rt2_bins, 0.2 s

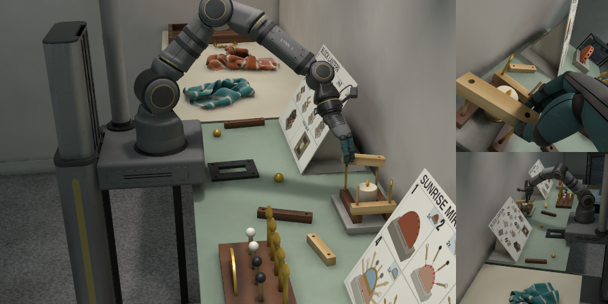R 534 -190 144, 22 -1 -98, 1 -100 2, 17, tips 13 24 104, 17 53 105, 3 54 105. Base. Camera 148 -1623 836, 5 91 -42, 100 -7 -3

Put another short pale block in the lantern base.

0 127 128 126 127 123 128 249 128 128 128 128 128 128 128 128 128 128 128 128
